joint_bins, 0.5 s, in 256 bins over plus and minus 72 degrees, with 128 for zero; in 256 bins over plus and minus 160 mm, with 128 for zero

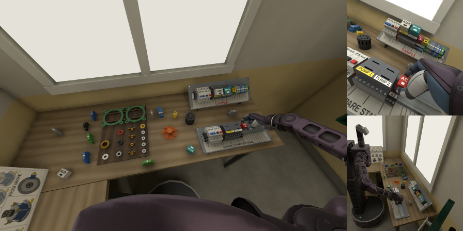R joints 58 70 -90 79 129 -28 -33, 476 -340 91, -9 33 -94, 96 26 0, 14, tips 13 19 104, 13 54 105, 6 38 53, -9 35 47, -18 36 43. Torso joints 716. Base. Camera 122 3 665, 56 5 -83, 8 -100 0

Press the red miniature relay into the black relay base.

126 127 128 127 128 129 127 0 128 128 128 128 128 128 128 128 128 128 128 128 128 128 128 128 128 128 128
